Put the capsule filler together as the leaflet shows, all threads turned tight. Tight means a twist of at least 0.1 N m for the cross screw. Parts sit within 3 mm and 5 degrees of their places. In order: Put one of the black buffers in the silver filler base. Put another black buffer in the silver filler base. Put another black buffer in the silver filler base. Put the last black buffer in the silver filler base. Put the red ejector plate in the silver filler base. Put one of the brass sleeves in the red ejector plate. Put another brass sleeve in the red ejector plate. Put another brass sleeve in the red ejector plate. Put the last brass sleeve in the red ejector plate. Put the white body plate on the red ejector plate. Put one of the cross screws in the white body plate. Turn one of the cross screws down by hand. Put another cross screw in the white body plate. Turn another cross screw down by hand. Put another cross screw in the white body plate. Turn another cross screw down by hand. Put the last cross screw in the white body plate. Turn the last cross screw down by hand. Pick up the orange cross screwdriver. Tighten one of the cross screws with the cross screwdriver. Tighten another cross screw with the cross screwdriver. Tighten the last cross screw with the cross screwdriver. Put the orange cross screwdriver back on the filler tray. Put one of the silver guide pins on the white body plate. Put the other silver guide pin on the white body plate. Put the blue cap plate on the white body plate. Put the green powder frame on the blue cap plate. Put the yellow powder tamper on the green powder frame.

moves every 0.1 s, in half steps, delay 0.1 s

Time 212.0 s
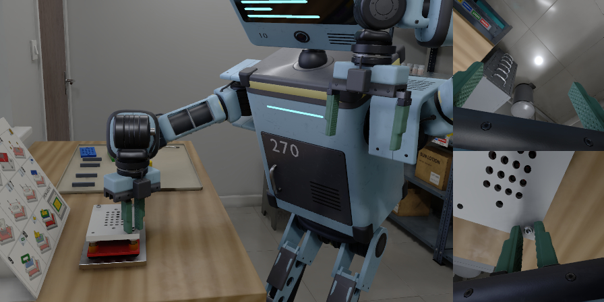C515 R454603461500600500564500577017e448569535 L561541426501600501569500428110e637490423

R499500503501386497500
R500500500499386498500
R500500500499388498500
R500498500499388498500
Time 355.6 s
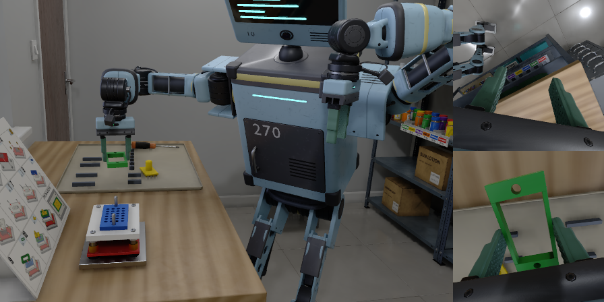C515 R421595561500600501404500471058e422544638 L564551473500600500446500416056e640490485

R524488394498504501500
R526486393498504501500
R527486395
R527486395500504500500
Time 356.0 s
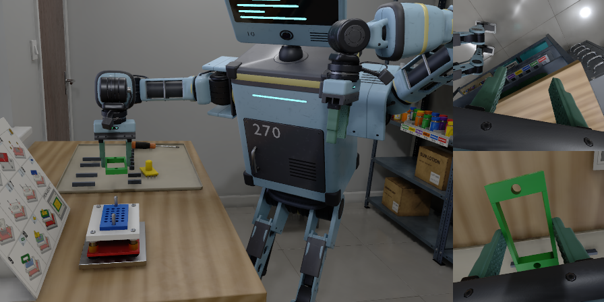C515 R426592538500600500403500474058e418549613 L564551473500600500446500416056e640490485

R527488395
R526488393498504501500e519494393
R526486393498504501500e525488396
R526486393498504501500
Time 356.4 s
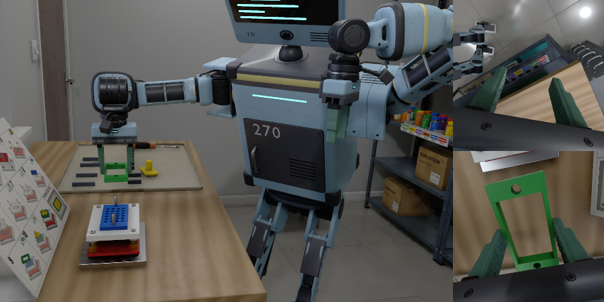C515 R432589515501600501403501477058e420550589 L564551473500600500446500416056e640490485

R527486395
R525488396498504501500
R523490399
R521498412500502500500
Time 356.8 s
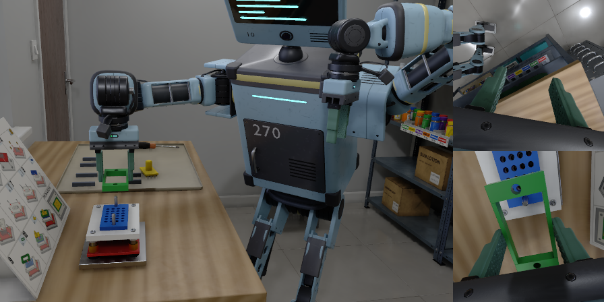C515 R438586489500600500402500480058e432546562 L564551473500600500446500416056e640490485

R514514442
R505526474498502501500
R499522494
hold
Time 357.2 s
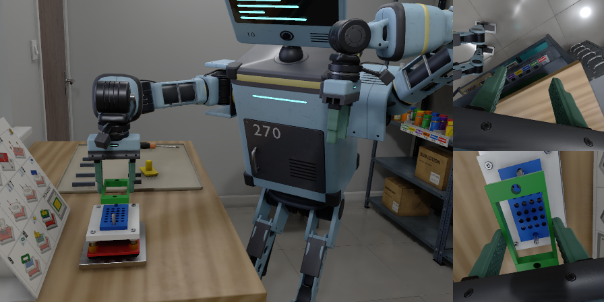C515 R441589479500600501402500481058e438546555 L564551473500600500446500416056e640490485

hold
hold
R500504488500498500500
R500508481
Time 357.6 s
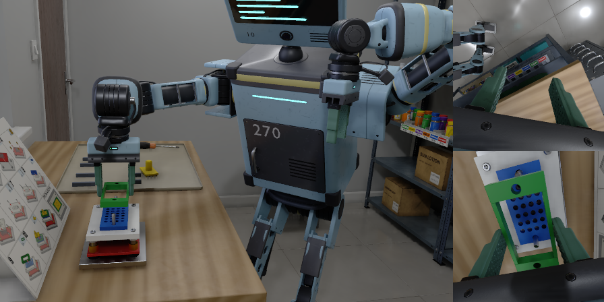C515 R441590478500600500402500481058e438547554 L564551473500600500446500416056e640491485

R500512484
R499516494
R500520500
R501520502
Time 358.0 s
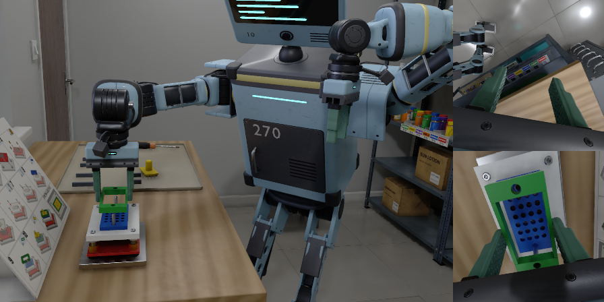C515 R441593476500600500402500480058e440548552 L564551473500600500446500416056e640491485

R500512500
R500506500
R500500500
hold
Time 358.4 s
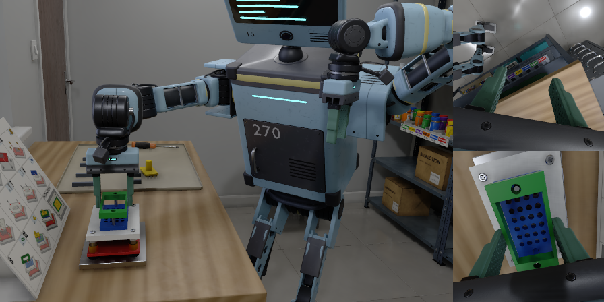C515 R441595476500600500402500480058e440549552 L564551473500600500446500416056e640491485

R500500500
R500512500
R500524500
R500524500
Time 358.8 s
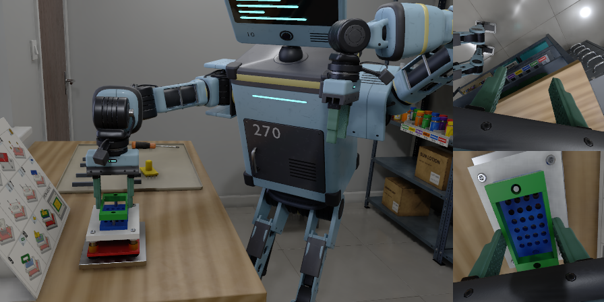C515 R441597476500600500402500480058e440549552 L564551473500600500446500416056e640490485

R500514500500500500513
R500506500
hold
hold
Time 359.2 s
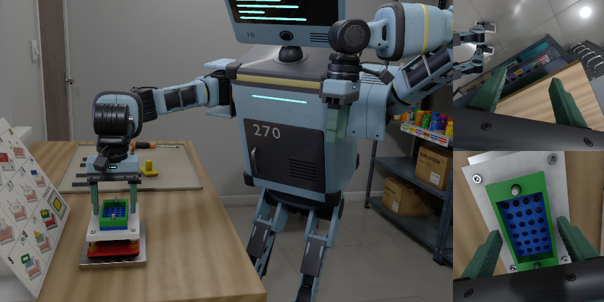C515 R441600476500600500402500480071e440551553 L564551473500600500446500416056e640491485

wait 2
R500484500
R500466504
R496454528
R491458559500498500496
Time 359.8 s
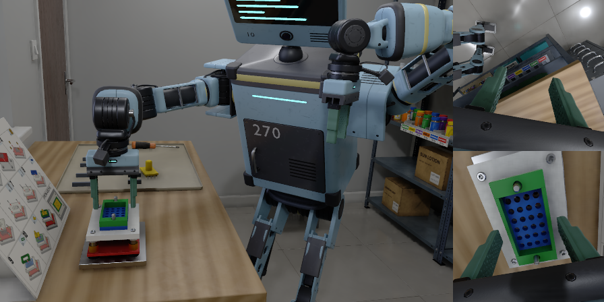C515 R441595477500600500402500480071e440549553 L564551473500600500446500416056e640491485

R486476588
R483496606500498500497
R483508614502498499500
R484508615502498499500
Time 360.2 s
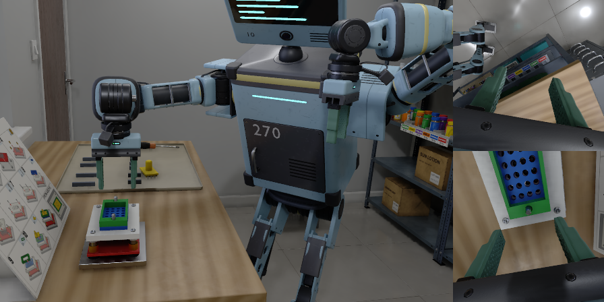C515 R438591496499600499402499479065e428549569 L564551473500600500446500416056e640491485

R484508615502498499500
R483508614502498499495
R483508614502496499500
R481508615501496497497
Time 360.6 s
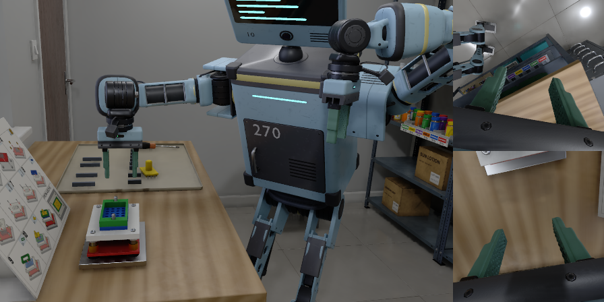C515 R434593520499600500403499477060e420551592 L564551473500600500446500416056e640491485

R478508614
R477508612502498499500
R474508612
R473508610500498500496
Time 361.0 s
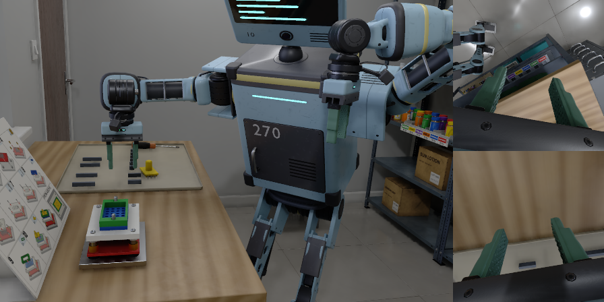C515 R429595547500600500403500475057e419549623 L564551473500600500446500416056e640491485

R469508610
R465508608502498499497
R462508607502498499500
R464508606
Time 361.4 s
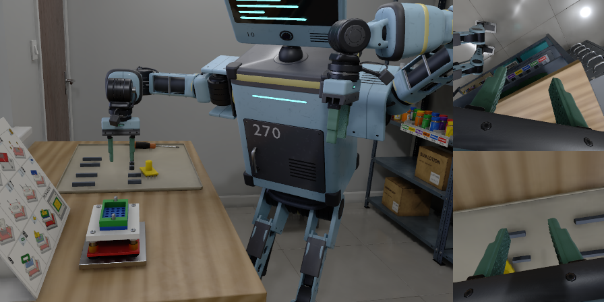C515 R422596571500600500404500474050e427542648 L564551473500600500446500416056e640491485

R469506608500498500500e560466595
R478506610500496500496e566464586
R488506611e574466584
R494508614502498499497
